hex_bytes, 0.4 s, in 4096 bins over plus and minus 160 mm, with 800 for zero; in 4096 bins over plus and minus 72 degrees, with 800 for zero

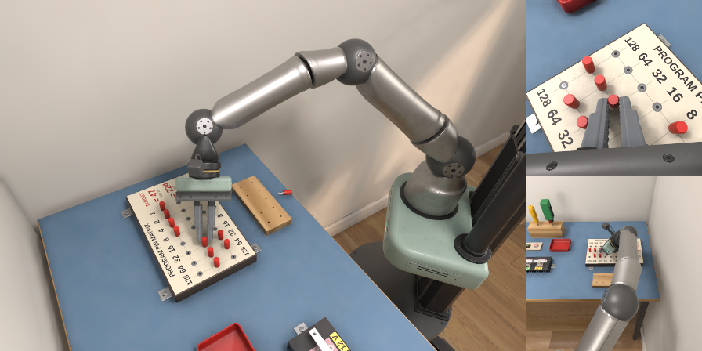R -101 628 465, 2 76 -65, -100 -1 -5, 10. Base. Camera 1499, 2 70 72, 100 -3 0

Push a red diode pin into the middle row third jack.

8108057FA800800800FF2800800800
